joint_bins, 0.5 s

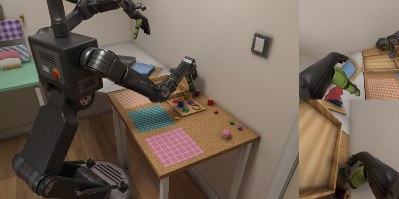R joints 45 23 -17 64 37 -65 -40, 659 -306 43, 17 -24 -96, 80 60 -1, 44, tips 15 17 125, 23 77 126, 6 76 125, -10 40 66, -21 39 59. L joints 111 7 -80 89 73 -98 80, 480 -63 366, 0 0 -100, -100 0 0, 96, tips 15 12 123, 21 -106 124, 4 -106 125, -13 -107 122, -28 -104 102. Torso joints 398. Base. Camera -513 -910 731, 66 53 -52, 62 -78 -1

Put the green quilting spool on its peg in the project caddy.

127 127 128 124 128 132 126 118 128 128 128 128 128 128 128 128 128 128 128 128 128 128 128 128 128 128 128 128 128 128 255 128 128 128 128 128 128 128 128 128 128 128 128 128 128 128 128 128 128 128
